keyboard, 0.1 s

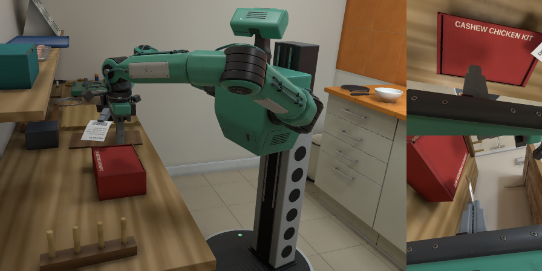R -334 388 1171, -8 25 -97, -1 -97 -25, 0. L -233 389 999, -2 100 -1, -35 1 94, 0. Base. Camera 538, 1 34 94, 100 -4 0

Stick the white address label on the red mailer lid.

R> d15 f4 s16 q6
